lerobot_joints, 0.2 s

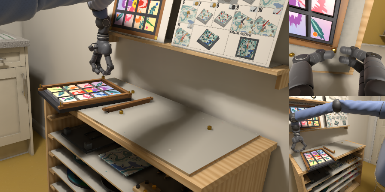R joints 100 1 -115 61 -73 20 74, 927 93 66, 0 0 -100, 22 98 0, 12, tips 0 -18 158, 15 17 159, -15 17 159. Torso joints 640. Base. Camera -245 -902 493, 80 50 -33, 55 -83 7
{"j1.pos": 100.0, "j2.pos": 0.8, "j3.pos": -114.8, "j4.pos": 60.9, "j5.pos": -72.8, "j6.pos": 20.3, "j7.pos": 73.6, "grip.pos": 8, "thumb_x.pos": 0.0, "thumb_y.pos": -17.9, "thumb_z.pos": 157.7, "index_x.pos": 15.2, "index_y.pos": 16.9, "index_z.pos": 159.2, "middle_x.pos": -15.2, "middle_y.pos": 16.5, "middle_z.pos": 159.4, "t1.pos": 639.9, "forward.pos": 0.0, "left.pos": 0.0, "turn_left.pos": 0.0}

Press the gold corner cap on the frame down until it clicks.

{"j1.pos": 99.9, "j2.pos": 0.8, "j3.pos": -114.7, "j4.pos": 60.9, "j5.pos": -72.7, "j6.pos": 20.3, "j7.pos": 73.5, "grip.pos": 9, "thumb_x.pos": 0.0, "thumb_y.pos": -18.7, "thumb_z.pos": 158.8, "index_x.pos": 15.2, "index_y.pos": 17.6, "index_z.pos": 160.3, "middle_x.pos": -15.2, "middle_y.pos": 17.5, "middle_z.pos": 160.4, "t1.pos": 639.8, "forward.pos": 0.0, "left.pos": 0.0, "turn_left.pos": 0.0}
